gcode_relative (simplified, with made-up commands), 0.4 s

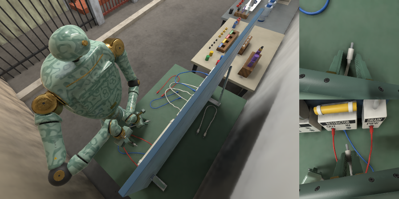R 402 -132 970, 50 5 -86, 8 -100 -1, 12. L 343 77 816, 29 42 -86, 81 -58 -1, 30. Base. Camera 647 -221 1859, -32 40 -86, 84 55 -6

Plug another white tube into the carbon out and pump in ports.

T1 G91 G1 X0.0 Y0.0 Z0.0 A0.0 B0.0 C0.0 S0.0
T2 G91 G1 X0.0 Y-0.2 Z2.1 A-0.2 B0.1 C0.1 S0.1
